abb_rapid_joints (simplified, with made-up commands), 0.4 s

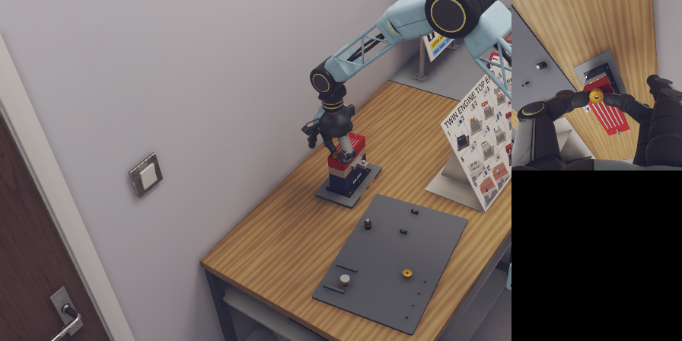R joints -2 44 -1 91 1 46 22, 794 19 159, 0 0 -100, 93 -36 0, 22, tips 0 -24 157, 30 95 176, 0 21 160, -30 95 176. Torso joints 557. Camera -174 1180 1424, 58 -50 -65, -73 -66 -14
MoveAbsJ [-2.1,43.7,-0.9,90.9,0.7,45.6,22.3], v10, fine, tool0;
g_MoveTo 21.9;
Set_thumb [0.0,-23.9,157.0];
Set_index [30.3,94.6,176.3];
Set_middle [0.0,21.3,160.1];
Set_ring [-30.3,95.2,176.0];
Set_torso [556.7];

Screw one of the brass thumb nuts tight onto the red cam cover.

MoveAbsJ [5.1,44.0,9.7,91.0,-9.5,45.9,-13.2], v150, fine, tool0;
g_MoveTo 32.1;
Set_thumb [0.0,-28.8,158.1];
Set_index [30.3,119.2,161.6];
Set_middle [0.0,27.4,160.1];
Set_ring [-30.3,117.3,162.9];
